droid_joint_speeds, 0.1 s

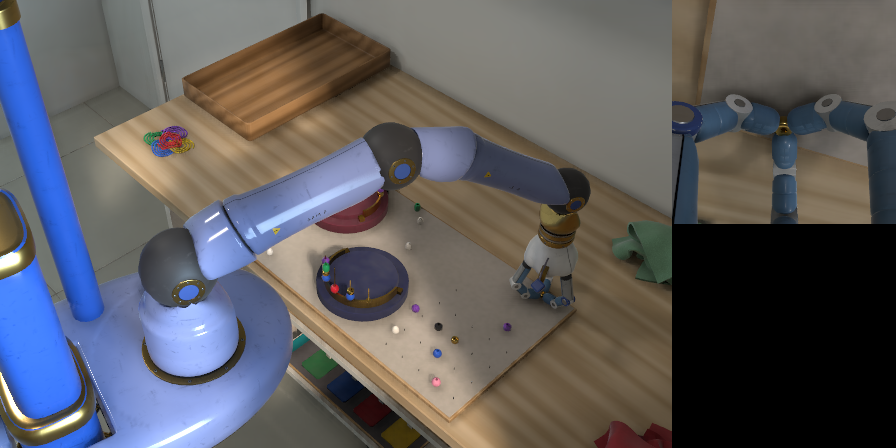R joints 8 66 -9 55 10 60 -111, 665 -131 9, 0 0 -100, -8 100 0, 8, tips 0 -12 132, 10 6 131, -10 6 131. Torso joints 528. Base. Camera -158 -833 1141, 36 64 -68, 86 -50 -1

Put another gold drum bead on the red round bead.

[-0.08, -0.40, -0.01, 0.60, -0.01, -0.19, 0.04, 1.00, 0.000, 0.000, 0.000, 0.000, 0.000, 0.000, 0.000, 0.000, 0.000, 0.001, 0.000, 0.000, 0.00]
